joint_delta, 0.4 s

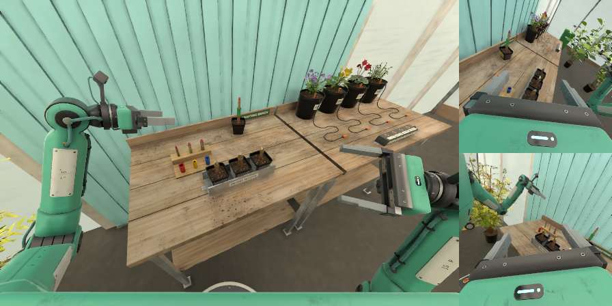R joints 10 21 39 141 -67 92 -42, 358 -258 352, 34 94 -7, 88 -30 37, 110. L joints 35 36 -2 123 -99 77 5, 568 205 365, 52 -78 -34, -75 -61 25, 110. Torso joints 688. Camera 136 0 624, 72 0 -69, 0 -100 0

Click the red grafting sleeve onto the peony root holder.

R502502500500501499503500 L636530278446463507642500 T498
